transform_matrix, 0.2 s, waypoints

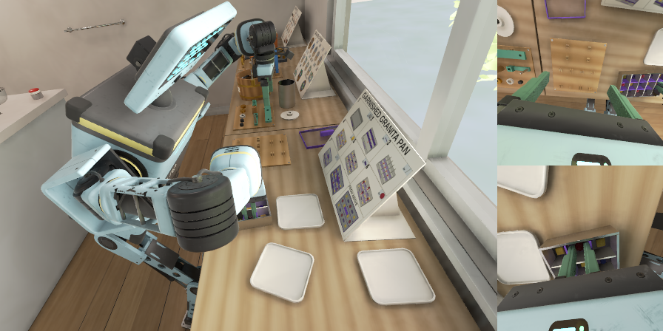R 358 -90 37, 0 0 -100, -96 -27 0, 16. L 393 302 256, 1 0 -100, 0 -100 0, 110. Base. Camera 527 -634 659, -21 77 -60, 98 16 -13
right matrix: 0.271 -0.963 0.003 0.358 -0.963 -0.271 0.001 -0.090 0.000 -0.004 -1.000 0.037; gripper: 0.016
left matrix: 1.000 0.001 0.009 0.393 0.001 -1.000 0.002 0.302 0.009 -0.002 -1.000 0.256; gripper: 0.110
base: 0.000 0.000 0.000

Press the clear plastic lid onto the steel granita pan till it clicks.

right matrix: 0.271 -0.963 0.006 0.359 -0.963 -0.271 0.001 -0.090 0.000 -0.006 -1.000 0.077; gripper: 0.013
left matrix: 1.000 0.001 0.000 0.418 0.001 -1.000 0.000 0.314 0.000 0.000 -1.000 0.246; gripper: 0.070
base: 0.000 0.000 -0.001
